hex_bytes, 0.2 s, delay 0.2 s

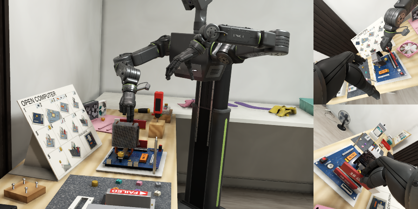R -89 366 1433, 0 100 1, 0 1 -100, 0, tips 13 33 104, 20 45 106, 6 45 105, -9 34 48, -17 32 45. L 101 163 1345, 0 100 0, 97 0 23, 81, tips 13 10 103, 18 -89 104, 3 -90 105, -11 -90 102, -24 -88 86. Base. Camera 513, 1 20 98, 100 -6 0

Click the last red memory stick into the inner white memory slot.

8018098AB8117FD81EFFF800800800800800800800800800800800800800800800800800800800800800000800800800800800800800800800800800800800800800800800800
